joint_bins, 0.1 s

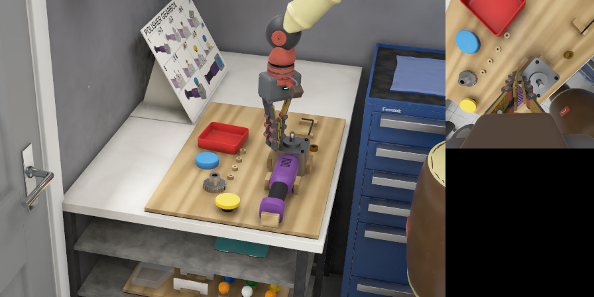R joints 7 9 33 99 0 39 45, 542 -62 96, 0 0 -100, -79 -61 0, 6. Torso joints 258. Base. Camera 385 1549 943, 15 -87 -48, -98 -19 2

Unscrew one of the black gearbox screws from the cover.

128 128 128 128 128 129 89 0 128 128 128 128
